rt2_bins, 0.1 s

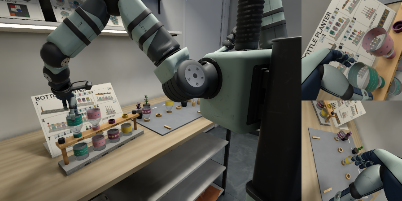R 388 -234 1133, 1 0 -100, 64 76 0, 81, tips 13 -10 103, 18 89 104, 3 90 105, -11 90 102. L 365 527 1010, 0 1 -100, -100 2 0, 67, tips 13 0 105, 20 -79 105, 5 -79 105, -8 -34 54. Base. Camera -284 471 1218, 88 -38 -28, -41 -91 -5

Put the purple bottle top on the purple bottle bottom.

0 128 128 128 128 128 128 0 128 128 128 128 128 128 128 128 128 128 128 128 129 125 136 128 128 126 19 128 128 128 128 128 128 128 128 128 128 128 128 128 128 128
